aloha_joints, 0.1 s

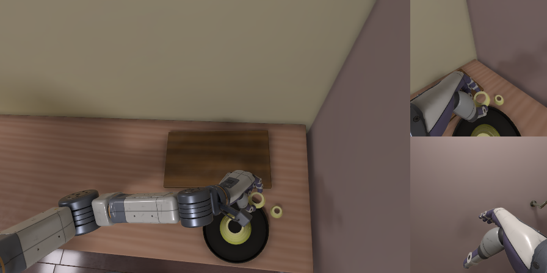R joints 33 11 -14 142 21 -79 97, 500 -62 483, 45 89 -8, 89 -44 8, 96, tips 15 -12 123, 21 106 124, 4 106 125, -13 107 122, -28 104 102. L joints 0 33 20 102 7 -74 76, 508 566 94, 45 -8 -89, -19 -98 0, 21, tips 16 -22 124, 15 -72 125, 6 -44 67, -10 -41 59, -22 -40 54. Torso joints 762. Camera 499 398 858, -20 37 -91, 96 26 -11
[0.003, 0.575, 0.354, 1.778, 0.118, -1.296, 1.329, 0.22, 0.016, -0.022, 0.124, 0.015, -0.072, 0.125, 0.006, -0.044, 0.067, -0.010, -0.041, 0.059, -0.022, -0.040, 0.054, 0.585, 0.190, -0.236, 2.475, 0.360, -1.377, 1.686, 1.00, 0.015, -0.012, 0.123, 0.021, 0.106, 0.124, 0.004, 0.106, 0.125, -0.013, 0.107, 0.122, -0.028, 0.104, 0.102, 0.762]

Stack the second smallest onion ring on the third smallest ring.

[-0.078, 0.523, 0.346, 1.956, 0.079, -1.388, 1.368, 0.07, 0.016, -0.027, 0.123, 0.015, -0.067, 0.124, 0.006, -0.044, 0.067, -0.010, -0.041, 0.060, -0.021, -0.040, 0.054, 0.582, 0.190, -0.237, 2.475, 0.359, -1.375, 1.686, 1.00, 0.015, -0.012, 0.123, 0.021, 0.106, 0.124, 0.004, 0.106, 0.125, -0.013, 0.107, 0.122, -0.028, 0.104, 0.102, 0.763]
